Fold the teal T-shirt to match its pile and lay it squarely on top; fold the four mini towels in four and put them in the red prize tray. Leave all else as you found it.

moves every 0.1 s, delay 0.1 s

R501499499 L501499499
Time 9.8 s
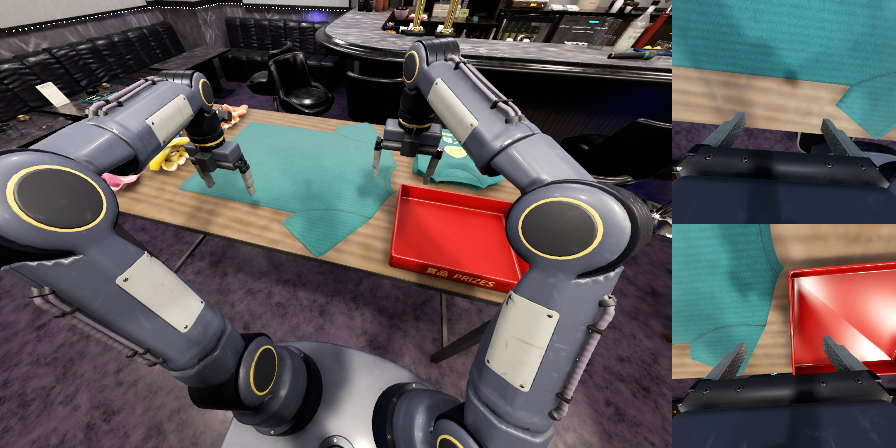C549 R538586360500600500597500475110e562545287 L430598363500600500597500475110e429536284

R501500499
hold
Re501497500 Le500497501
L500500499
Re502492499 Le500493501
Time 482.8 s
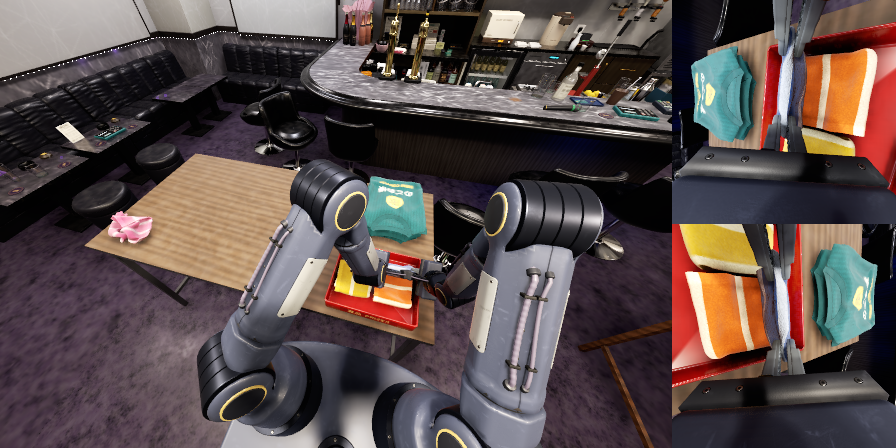C549 R566676343491577563519439577008e562553297 L542676349538577551480560423008e496556310

R496511486499500501500 L496511486499500500500
R496511486498500501500 L496512486498500501500
R496512485496500501500 L496511486497500501500
R496511486495500501500 L496511486495500501500
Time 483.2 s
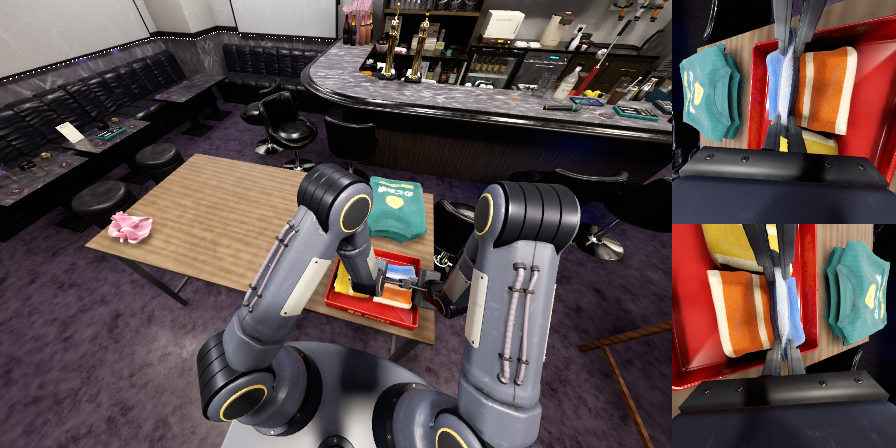C549 R564681337490579561520442579008e562556300 L541681343537579549480558421008e498559311

R496512486495500501500 L495512486495500501500
R496513486495500501500 L496513486495500501500
R496513485494500501500 L496513485494500502500
R496512485493500502500 L496512485493500502500
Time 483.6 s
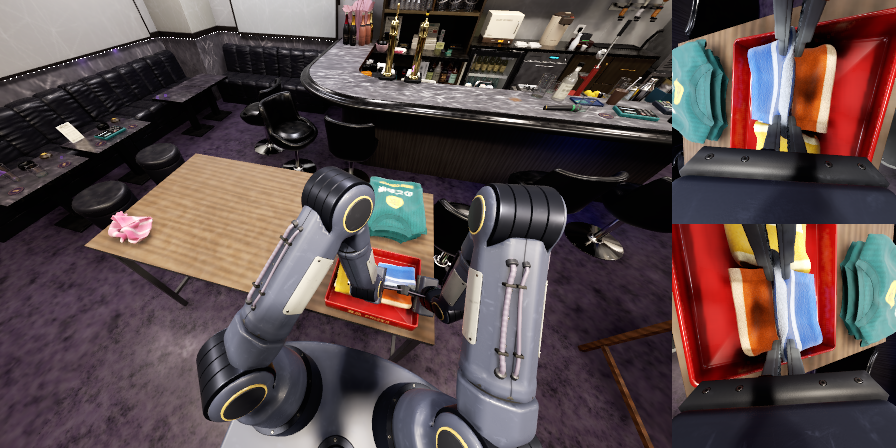C549 R563686332489583555521448583008e562559303 L539686338536583543479552417008e499561313

R496512485492500502500 L496511485493500502500
R496510488493500502500 L496510488494500501500
R497507491495500501500 L497507491495500501500
L498504495
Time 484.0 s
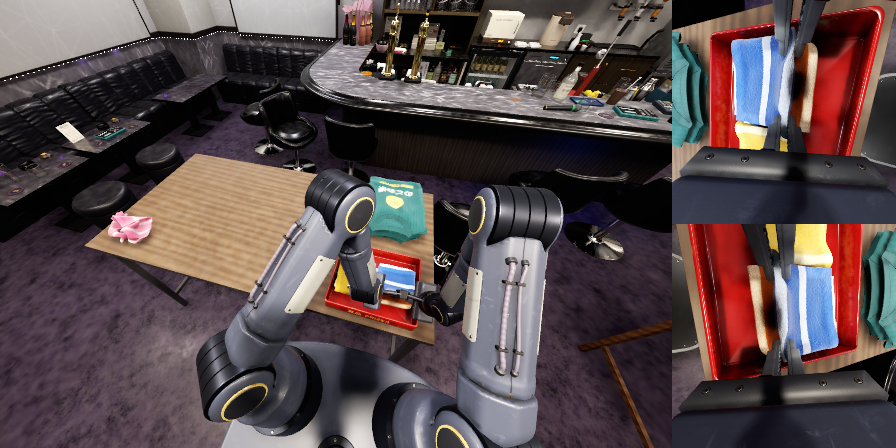C549 R562691327487587547522456587008e563561304 L538691333534587536478544413008e500563314

R499501497
R499500498499500500500 L499500499499500500500
hold
hold
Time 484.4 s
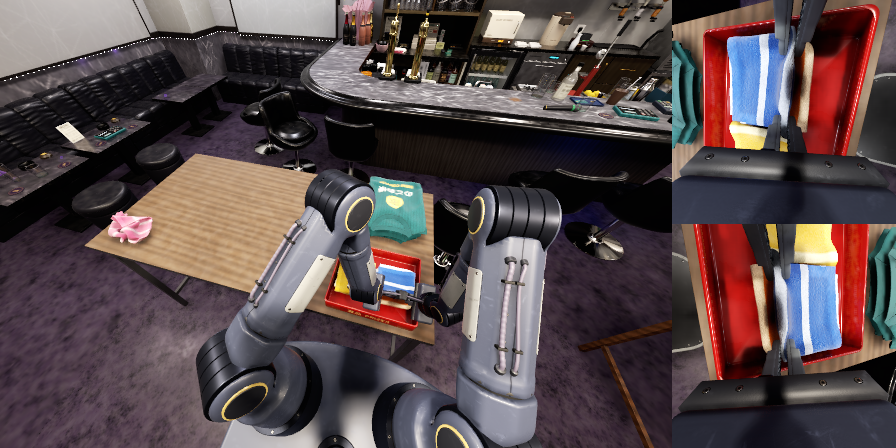C549 R562691326487588546522458588008e564562305 L538691332534588534478542412008e500564315

R499499499500500500510 L499499498500500500510
R499498497500500500518 L499498497500500500518
R499498496 L499497496
R499497495 L499497496
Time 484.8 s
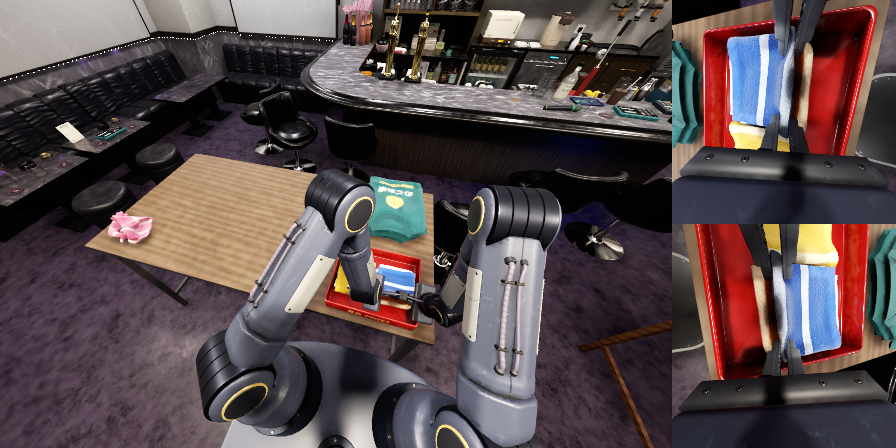C549 R561691325487588546522457588012e563562305 L538691331534588534478542412020e500563315

R498497495 L498498495
R498497495 L498498494
R498497493 L498497493
R498496491 L497496491
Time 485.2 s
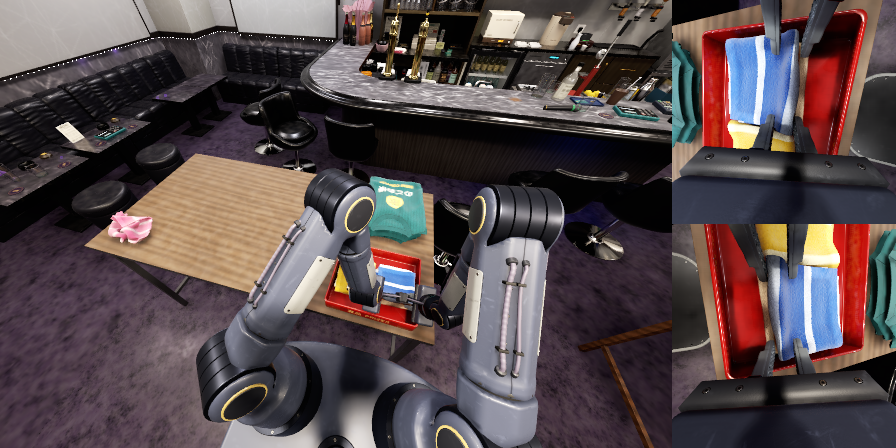C549 R561690324487588546522458588026e563561304 L537690330534588534478542412026e500563314

R497495489 L497495490e497496498
R497493490 L497493489
R497491490 L497490490
R497487492 L497487491
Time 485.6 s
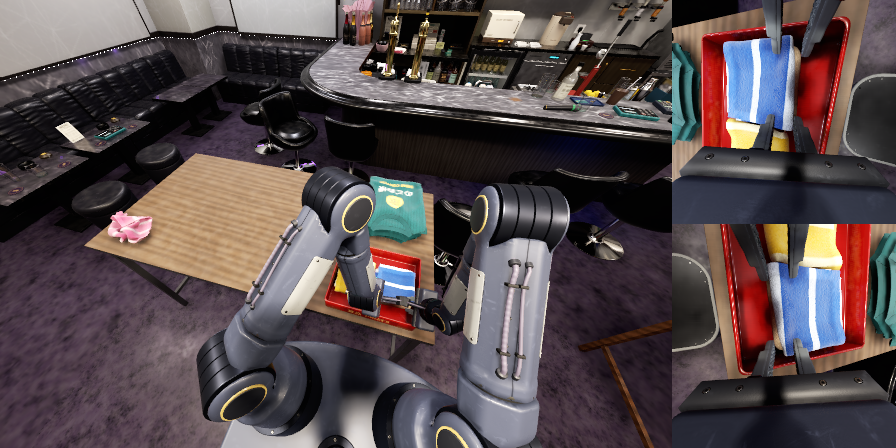C549 R560688320487588546522458588026e563559303 L536688326534588534478542412026e500561312

R497481494 L498481495
R499475498 L499475498
R500469502 L501469502
R501466507 L502466507
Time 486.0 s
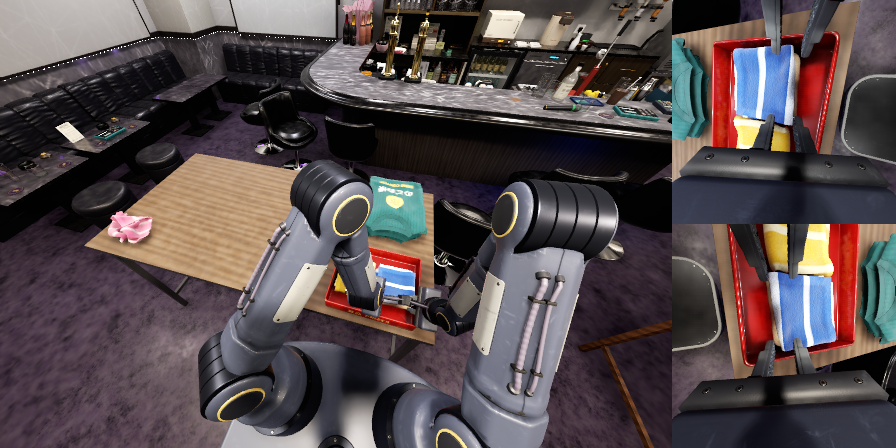C549 R560680318487588546522458588026e563551295 L536679324534588534478542412026e497553306

R502464512 L502464512
R503464515 L503464515
R504470514 L504470514
R504478512 L504478512
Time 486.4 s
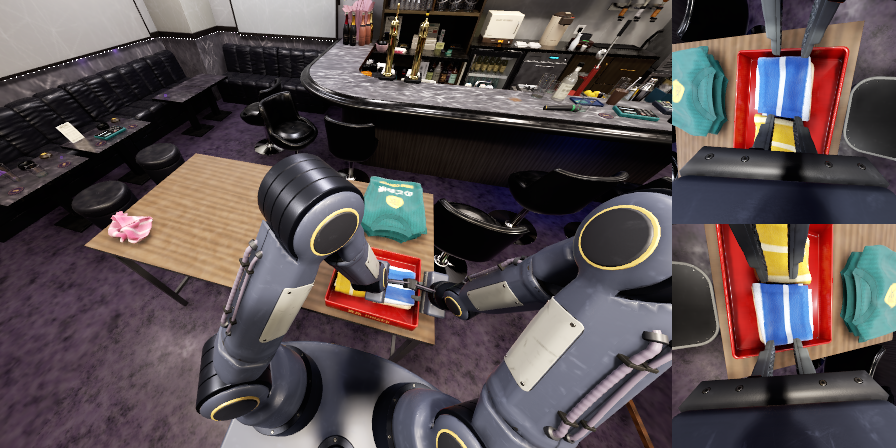C549 R561665323487588546522458588026e571540276 L537665329534588534478542412026e492543292

R502488508 L502487508
R500495503
hold
hold
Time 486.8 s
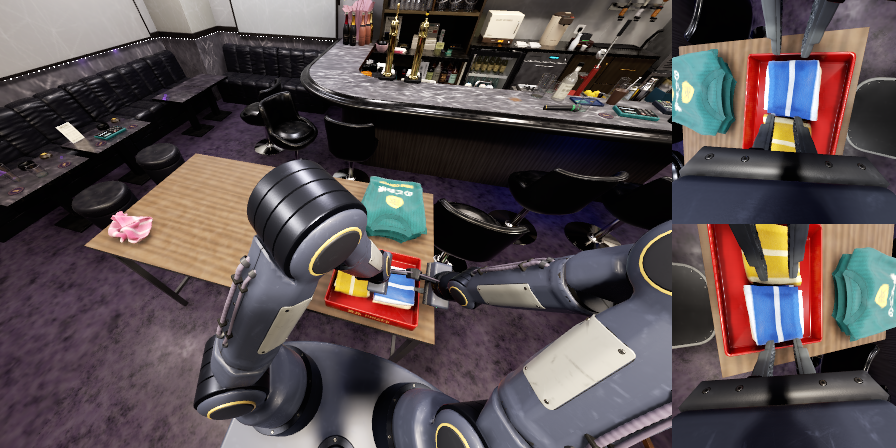C549 R562661326487588545522458588026e577538268 L538661332534588534478542412026e492541286

hold
hold
R499500499
hold
R499500499
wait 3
B500503500
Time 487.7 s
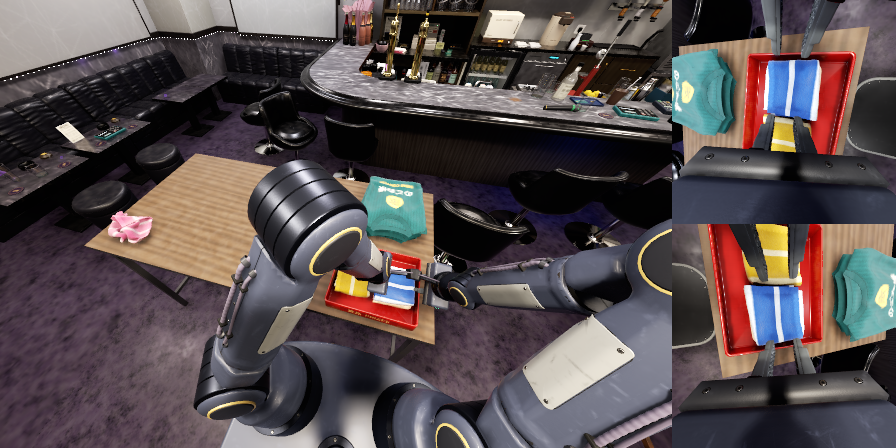C549 R562661326487588545522458588026e577538268 L538661332534588534478542412026e492541286

B501510500
R498499499 B502518500
B503525500
B503532500
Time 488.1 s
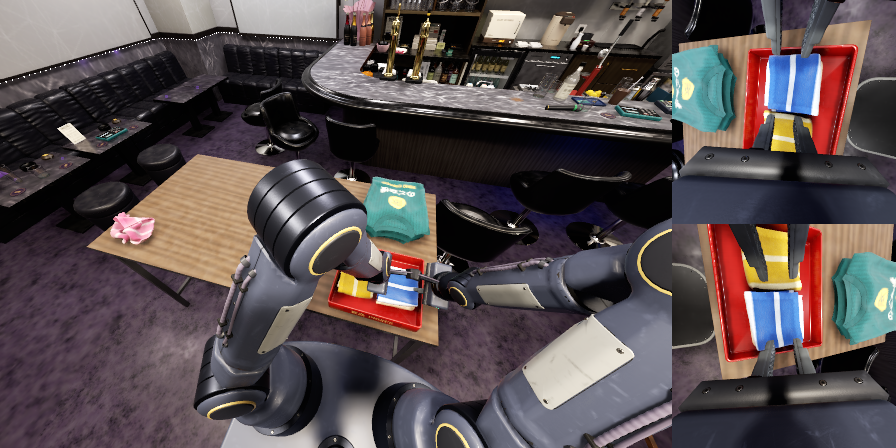C549 R561661326487588546522458588026e577538268 L538661332533588534478542412026e492541286

B504538499
B504544499
B505550500
B505556500
